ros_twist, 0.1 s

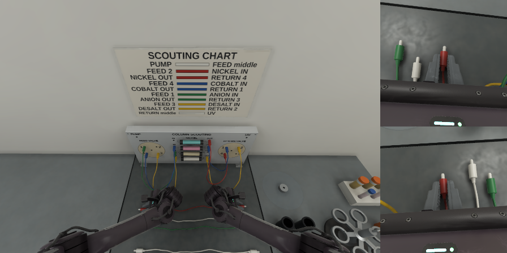R 375 -236 19, 3 -67 -74, -100 -4 0, 12. L 363 210 19, -1 67 -74, 100 1 0, 12. Base. Head 0 48. Camera 134 0 852, 67 0 -75, 0 -100 0

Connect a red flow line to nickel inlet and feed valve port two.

right_twist: {linear: {x: -0.013, y: 0.020, z: 0.109}, angular: {x: 0.10, y: -0.07, z: 0.38}}
right_gripper: {position: 0.000}
left_twist: {linear: {x: -0.024, y: -0.004, z: 0.119}, angular: {x: -0.09, y: -0.08, z: -0.39}}
left_gripper: {position: 0.000}
cmd_vel: {linear: {x: 0.000, y: 0.000}, angular: {z: 0.00}}
head: {pan: 0.00, tilt: 0.00}
